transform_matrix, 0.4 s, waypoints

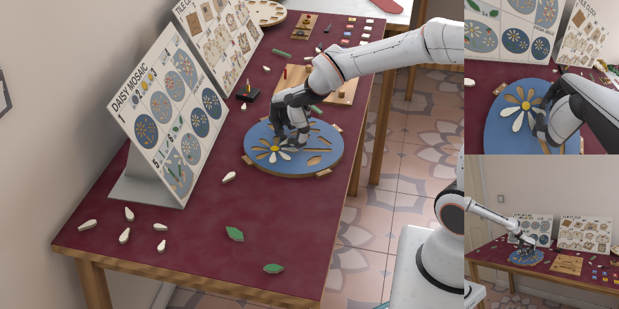R 502 -234 12, -2 9 -100, 76 -64 -7, 3, tips 25 47 155, 26 80 157, 9 62 97, -14 58 87, -31 57 79. Base. Camera 214 1032 969, 26 -75 -61, -95 -31 -3
matrix: 0.648 0.761 -0.018 0.502 0.759 -0.644 0.092 -0.234 0.058 -0.073 -0.996 0.012; gripper: 0.003; thumb: 0.025 0.047 0.155; index: 0.026 0.080 0.157; middle: 0.009 0.062 0.097; ring: -0.014 0.058 0.087; little: -0.031 0.057 0.079
base: 0.000 0.000 0.000

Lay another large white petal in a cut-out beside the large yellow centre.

matrix: 0.650 0.759 -0.042 0.501 0.760 -0.647 0.061 -0.234 0.019 -0.072 -0.997 0.010; gripper: 0.000; thumb: 0.025 0.049 0.154; index: 0.027 0.078 0.156; ring: -0.015 0.058 0.087; little: -0.030 0.057 0.079
